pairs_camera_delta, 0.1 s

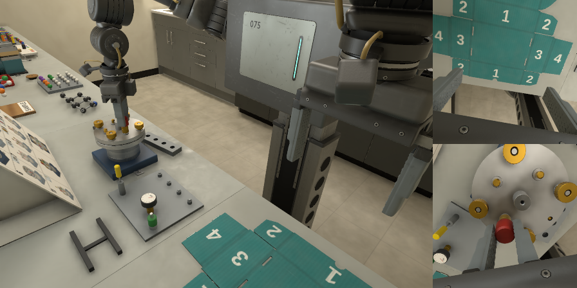R -261 -69 759, -3 85 53, 0 -53 85, 24. L 142 34 315, -2 84 53, -65 -42 63, 110. Base. Camera 517, 3 -84 -53

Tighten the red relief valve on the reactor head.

R: position x=+1 y=+1 z=-1 rotation rx=-0.8 ry=+27.3 rz=+17.3 grip=-24 | L: position x=+1 y=+0 z=+0 | base forward=+0 left=+0 turn_left=+0.0
